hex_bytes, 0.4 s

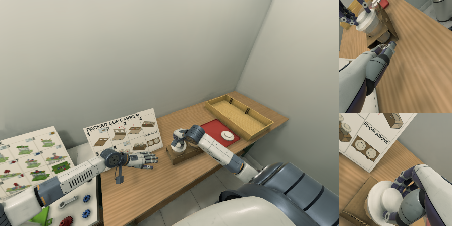R 55 608 422, -1 100 2, -47 -2 88, 46, tips 15 10 124, 21 71 125, 4 71 124, -12 66 122, -28 69 109. L -167 679 291, 0 100 0, -90 0 -45, 30, tips 55 -104 75, 27 -143 97, 4 -153 102, -18 -145 98, -40 -123 85. Base. Camera 1606, 0 65 76, 100 0 0

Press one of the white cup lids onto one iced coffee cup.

8008047A88008008008B17EB77B804805850809800800800800800800800800800800800800800800800B18800800800800800800800800800800800800800800800800800800
